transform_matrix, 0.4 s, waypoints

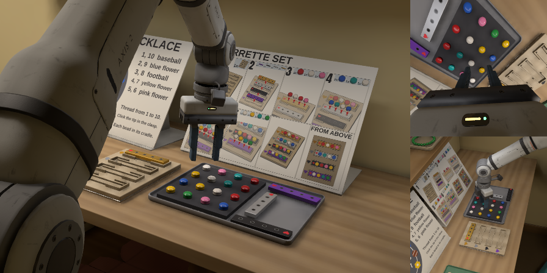R 562 391 75, -1 1 -100, -92 38 1, 38. Camera -9 -343 419, 58 75 -31, 80 -59 8
matrix: -0.383 -0.924 -0.010 0.562 -0.924 0.383 0.008 0.391 -0.003 0.013 -1.000 0.075; gripper: 0.038

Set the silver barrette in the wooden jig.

matrix: -0.818 -0.575 -0.008 0.594 -0.575 0.818 0.003 0.285 0.005 0.007 -1.000 0.066
